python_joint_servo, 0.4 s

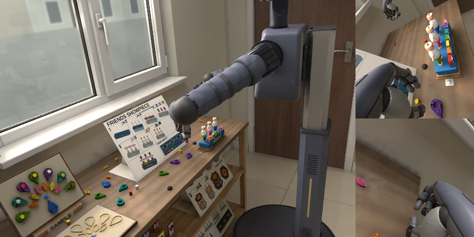R joints 46 51 -64 86 31 -57 62, 610 -344 823, 1 -1 -100, 95 -30 1, 4, tips 17 33 106, 18 61 108, 6 43 74, -10 40 66, -21 39 60. L joints 60 54 -89 109 75 -37 -15, 446 132 842, 0 -1 -100, -38 93 -1, 30, tips 15 -24 125, 24 -69 125, 6 -69 125, -10 -40 66, -21 -39 60. Torso joints 734. Base. Camera -157 1245 1443, 47 -81 -36, -88 -46 -10
right.servo_j([0.804, 0.886, -1.116, 1.501, 0.535, -0.989, 1.085])
right.gripper.move(0.004)
right.move_thumb(0.017, 0.033, 0.106)
right.move_index(0.018, 0.061, 0.108)
right.move_middle(0.006, 0.043, 0.074)
right.move_ring(-0.010, 0.040, 0.066)
right.move_little(-0.021, 0.039, 0.060)
left.servo_j([1.044, 0.941, -1.556, 1.906, 1.303, -0.649, -0.257])
left.gripper.move(0.030)
left.move_thumb(0.015, -0.024, 0.125)
left.move_index(0.024, -0.069, 0.125)
left.move_middle(0.006, -0.069, 0.125)
left.move_ring(-0.010, -0.040, 0.066)
left.move_little(-0.021, -0.039, 0.060)
torso.move(0.734)
base.move(0.000, 0.000, 0.000)

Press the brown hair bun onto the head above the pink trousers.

right.servo_j([0.781, 1.066, -1.112, 1.800, 0.555, -1.121, 1.214])
right.gripper.move(0.003)
right.move_thumb(0.017, 0.033, 0.105)
right.move_index(0.018, 0.060, 0.107)
right.move_middle(0.006, 0.043, 0.073)
left.servo_j([1.025, 0.957, -1.565, 1.831, 1.407, -0.613, -0.424])
left.move_little(-0.021, -0.039, 0.059)
torso.move(0.733)
